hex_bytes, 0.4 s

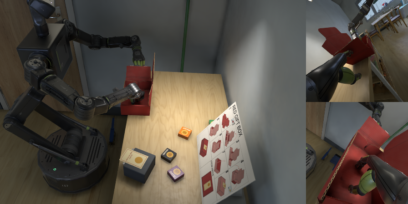R -89 1091 1192, 0 100 1, 12 -1 99, 59, tips 16 7 124, 23 82 125, 6 81 125, -10 41 65, -21 39 59. L -89 1063 1483, 6 90 -44, -16 44 88, 82, tips 15 -40 124, 25 -135 106, 4 -139 114, -10 -38 59, -21 -38 55. Base. Camera 1888, 1 67 74, 100 -2 0

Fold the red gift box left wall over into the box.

8008008008008008006888008008008008008008008008008008008008008008008077C580182380780E22980080080080D7E67E77FF7F27FC800800800800800800800800800
